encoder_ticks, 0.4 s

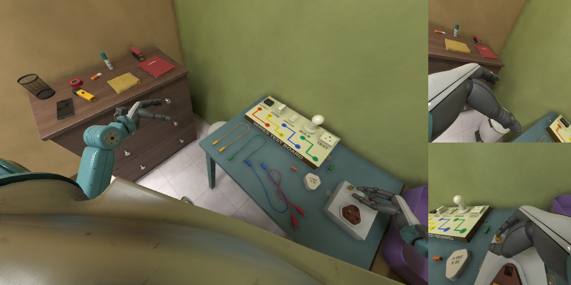R joints -17 28 30 94 82 -45 6, 397 -438 81, 42 67 -61, 84 -54 -1, 11, tips 15 28 124, 16 65 125, 7 45 72. L joints -16 14 26 131 40 -49 64, 430 340 219, 68 -63 -39, -65 -76 9, 96, tips 15 12 123, 21 -106 124, 4 -106 125. Torso joints 387. Base. Camera 109 22 617, 51 17 -84, 32 -95 0
1854,2363,2388,3123,2985,1531,2116,11,15,28,124,16,65,125,7,45,72,1862,2208,2345,3536,2502,1494,2777,96,15,12,123,21,-106,124,4,-106,125,387,0,0,2048

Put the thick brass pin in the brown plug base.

1935,2361,2347,3016,2995,1548,2050,6,15,33,124,16,62,125,6,44,74,1862,2208,2345,3535,2502,1494,2777,96,15,12,123,21,-106,124,4,-106,125,387,0,0,2048
